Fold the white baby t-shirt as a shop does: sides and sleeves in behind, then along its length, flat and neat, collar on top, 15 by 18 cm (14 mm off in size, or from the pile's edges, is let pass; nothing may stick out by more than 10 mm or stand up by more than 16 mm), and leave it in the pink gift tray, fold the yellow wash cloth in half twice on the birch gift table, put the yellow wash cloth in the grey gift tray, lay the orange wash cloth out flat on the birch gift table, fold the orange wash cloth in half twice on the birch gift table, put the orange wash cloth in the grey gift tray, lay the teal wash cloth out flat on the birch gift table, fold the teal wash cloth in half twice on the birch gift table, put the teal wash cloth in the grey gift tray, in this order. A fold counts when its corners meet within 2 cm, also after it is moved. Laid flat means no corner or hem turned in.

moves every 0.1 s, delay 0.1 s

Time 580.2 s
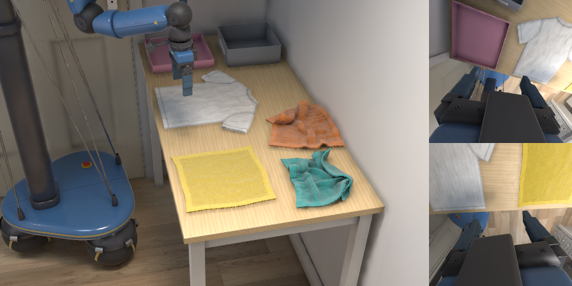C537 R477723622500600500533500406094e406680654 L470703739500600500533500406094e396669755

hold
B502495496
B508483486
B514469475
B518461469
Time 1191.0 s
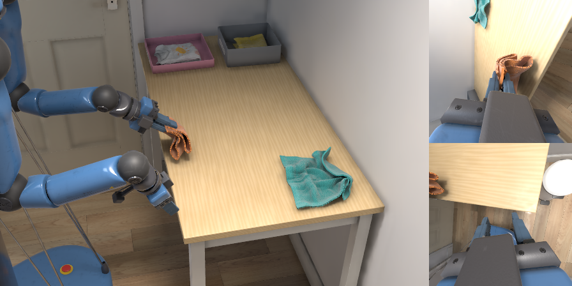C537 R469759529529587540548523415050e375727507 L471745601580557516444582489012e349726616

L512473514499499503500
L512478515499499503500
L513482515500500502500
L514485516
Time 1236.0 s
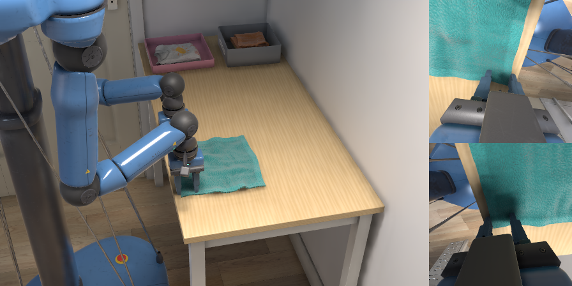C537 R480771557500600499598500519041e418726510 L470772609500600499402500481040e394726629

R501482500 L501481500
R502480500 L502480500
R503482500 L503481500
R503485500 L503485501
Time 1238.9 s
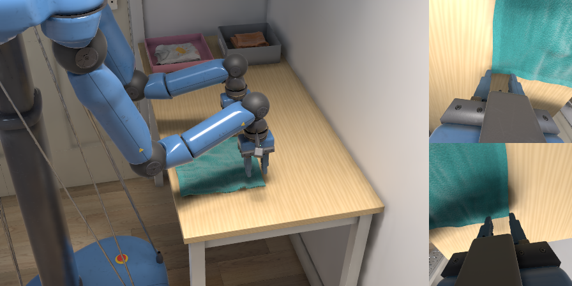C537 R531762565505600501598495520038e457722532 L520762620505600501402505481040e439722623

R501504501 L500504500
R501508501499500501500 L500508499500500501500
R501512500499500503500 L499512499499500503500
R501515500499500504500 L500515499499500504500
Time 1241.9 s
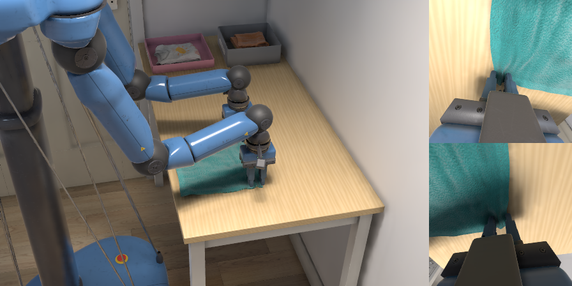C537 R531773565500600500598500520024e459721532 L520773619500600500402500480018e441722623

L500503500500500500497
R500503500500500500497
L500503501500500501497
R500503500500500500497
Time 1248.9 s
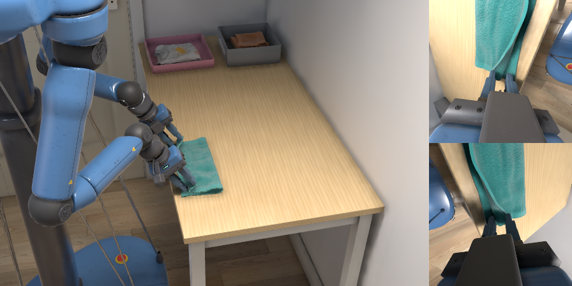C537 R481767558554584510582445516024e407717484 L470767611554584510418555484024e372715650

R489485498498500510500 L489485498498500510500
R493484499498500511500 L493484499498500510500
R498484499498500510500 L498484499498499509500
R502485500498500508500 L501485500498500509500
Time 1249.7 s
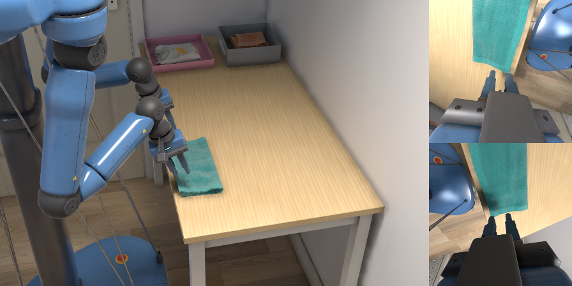C537 R477755557531595506593468519024e409722495 L466755611531595506407532482024e377720639

hold
hold
B499500500
B493499500
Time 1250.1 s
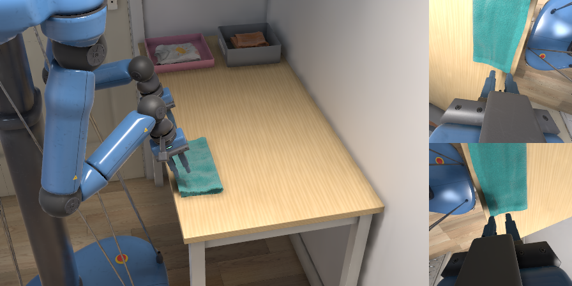C537 R478754557530595506593469519024e409722496 L466755611530595506407531482024e378720638

B480498500
B466497501
B454497501
L494497499 B445496501
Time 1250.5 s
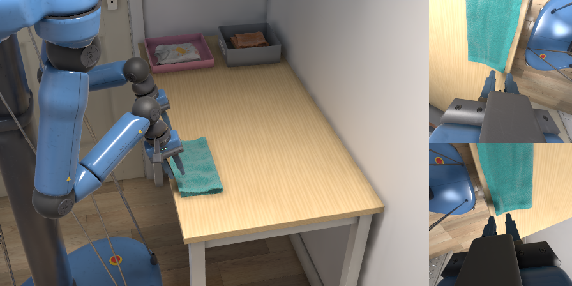C537 R472755555529595506594470519024e402722494 L460755609530595505406530481024e370721636

B441496501
B441495502
B444495502
B450496501
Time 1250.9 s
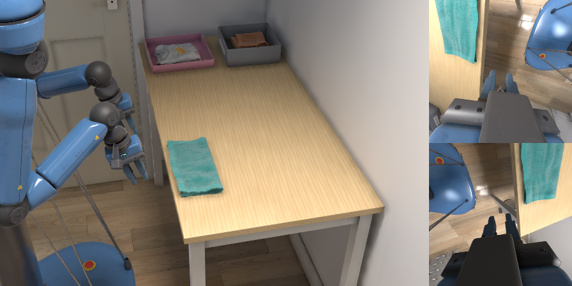C537 R442754548530595506593469519024e371722486 L430754602530595506407531481024e339720628

B460497501
B471498501
R502501501 B485499500
hold
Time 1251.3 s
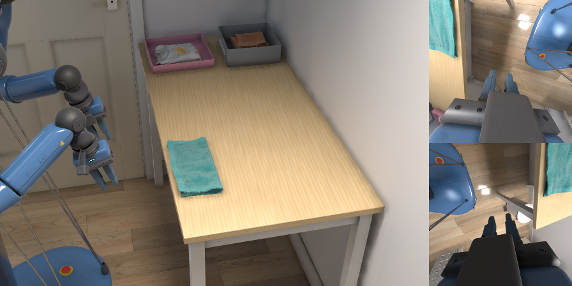C537 R427754543531595507593469519024e359722483 L415754597531595506407531481024e327720624

hold
hold
hold
hold
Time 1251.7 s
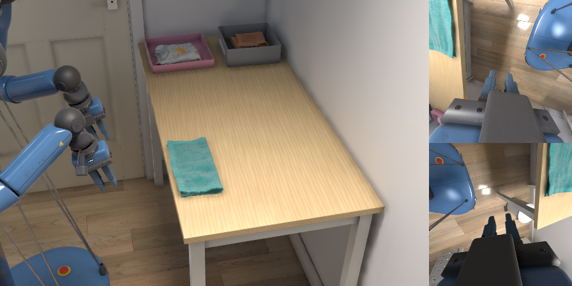C537 R428755544530595506593470519024e359722483 L416755598530595506407531481024e327720624

hold
hold
hold
hold
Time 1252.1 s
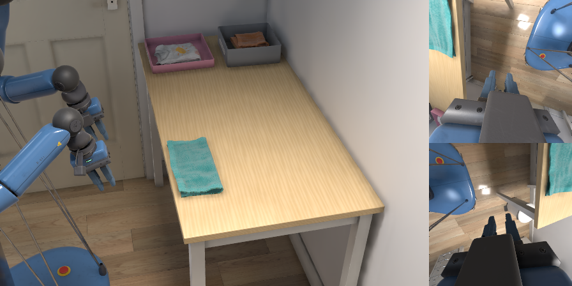C537 R426754543530595507593469519024e358722482 L414754597530595506407531481024e326720624

hold
R501499497501502500500 L503499499499498500522
R503499494503504500500 L507499498499495500500
R506499490504506501500 L512499497498492500500
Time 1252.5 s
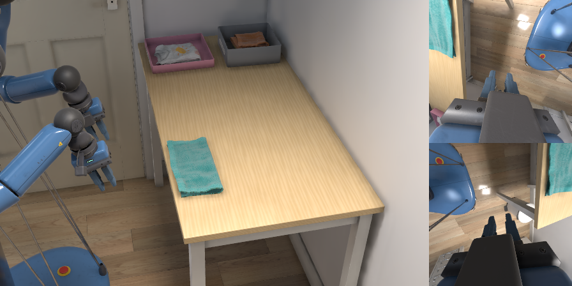C537 R427754543530595507594469517024e357722483 L416754597530595506407531478024e328721623

R509499488505508501500 L516499497497490501500
R511499487506510501500 L520499496496488501500
R512499485506510501500 L522499494496486500500
R512499484506510501500 L522499493496486500500
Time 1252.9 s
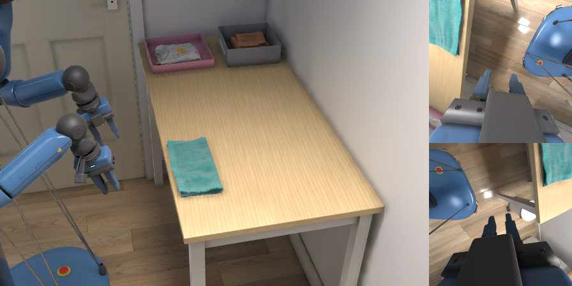C537 R430754538530595511595470505024e353721485 L422754596528596506411529465046e335724620

R512499485507511501500 L522499493496486500500
R513499486507511501500 L523499493496486500500
R513499486506511501500 L522499492496487501500
R513500486506511501500 L523499492496487501500
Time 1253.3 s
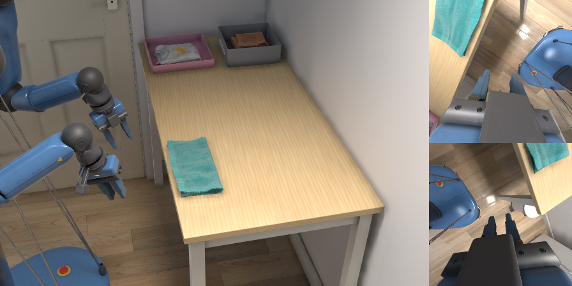C537 R437754531530594516595472484024e348721494 L433754592527596506422525442046e349727614

R513500487507511501500 L523500492496486500500
R514500488507511501500 L522500491496486500500
R514499488507511501500 L522499490496486500500
R514499488507511501500 L523499490496486500500
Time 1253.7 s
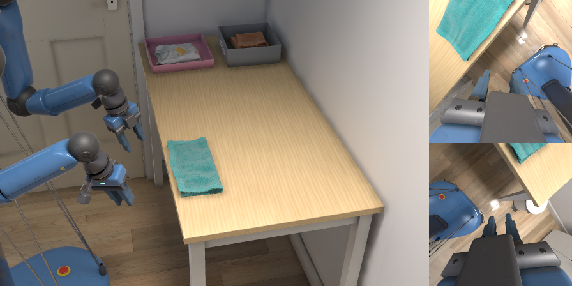C537 R442754526531593520592476468024e348722499 L442754589525597506434521428046e358727611

R513500489506511501500 L524500490496487501500
R514500489506510502500 L523500490496487502500
R515500490507510504500 L523500490497486502500
R515501490507510505500 L524500489497486502500
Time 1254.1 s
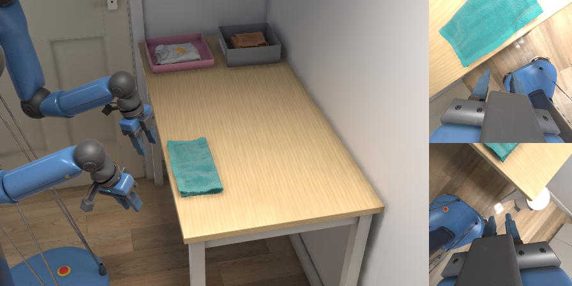C537 R448754521533591524585482451024e352723504 L452754584522597505450516415046e369726607

R515501490506510504500 L524501487497486503500
R515501491506510504500 L524502487497486503500
R515500491506510504500 L523502486498487503500
R515501491507510505500 L523502486498487503500
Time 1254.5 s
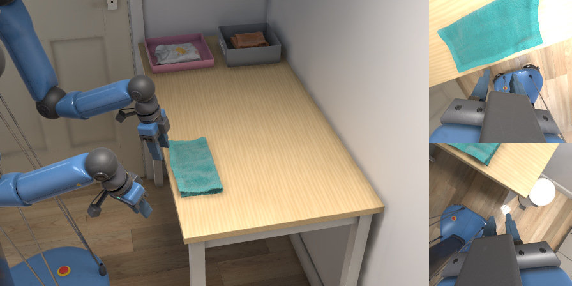C537 R455754516531591529577493437024e360725507 L463755579516599505470510405046e382723602

R516501492507510505500 L524503485497486503500
R517501492506510504500 L525503485497486502500
R517502493506510504500 L525503484497487502500
R517502493507510504500 L524503484497487503500
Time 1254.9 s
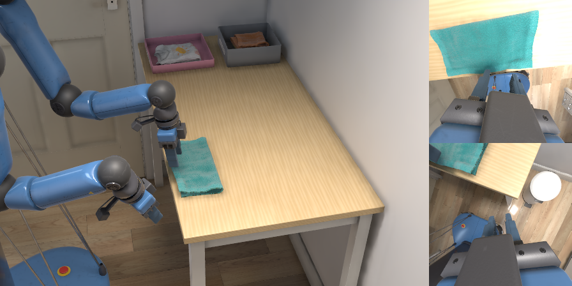C537 R463755512530589534565507425024e371727506 L475756571510599504492505400046e398716596

R517502493507510504500 L524504484497486503500
R516502494506510504500 L522504484497487502500
R514501495505508504500 L520503486498489502500
R510501496504506503500 L516502489498492502500
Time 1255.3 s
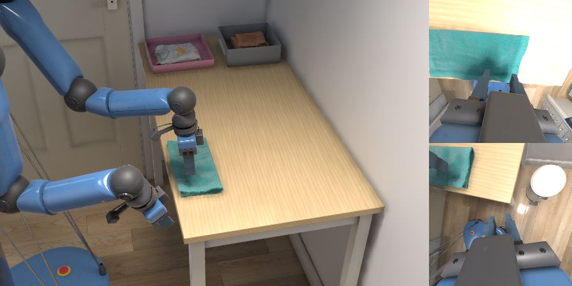C537 R469756510529588538554518418024e377727505 L484758565505600502510502401046e407711592

R507501498503504501500 L510501492498494501500
R504500499501503501500 L505500496
R501499500500501500500
hold
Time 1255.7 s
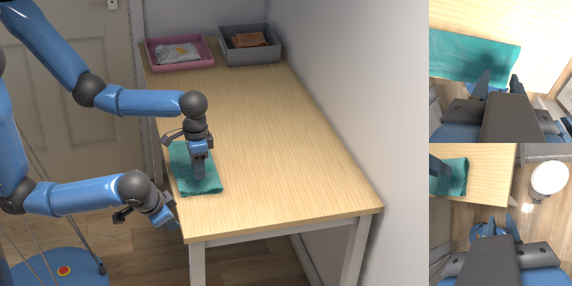C537 R473756508529587540548523415024e381727504 L489759561503600500520500402046e413706590

hold
L499503500
L499507499
L498512499500500501500
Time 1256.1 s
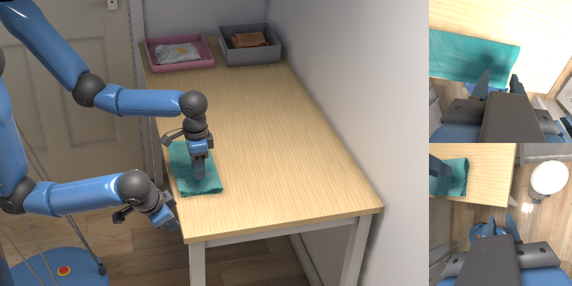C537 R473756509530587540548523415024e381727504 L489759561503600500519500402046e412706590

L498514499
L499516499
L499518499500500501500
L499517500
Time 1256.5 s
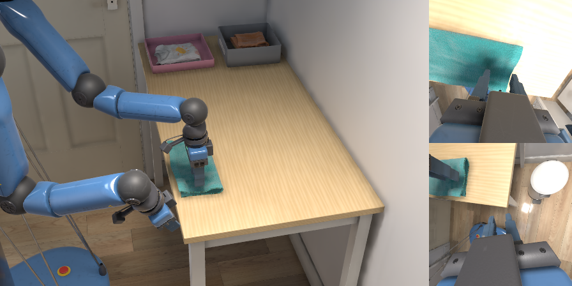C537 R473756508530587540548523415024e381727504 L488765561502600500519500402046e412706590

L500515500
L500512500
L500508500
hold
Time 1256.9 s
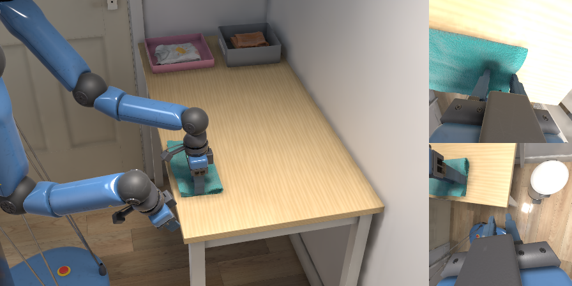C537 R473756508530587540548523415024e381727504 L488772561501600500519500402045e413705589

hold
hold
hold
L499504500500500500497
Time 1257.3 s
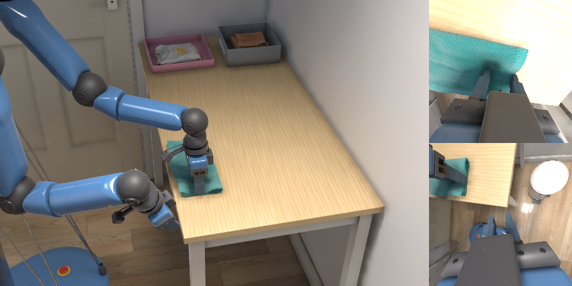C537 R472756509530587540548523415024e381727504 L488772561502600501519500402045e413705589

hold
hold
L500504500500500500496
hold
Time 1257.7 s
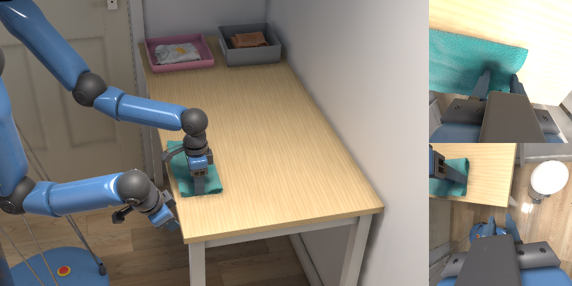C537 R472756509530587540548523415024e381727504 L488772561502600501519500402043e413705589

L499504500500500500497
hold
L499504500500500501497
hold
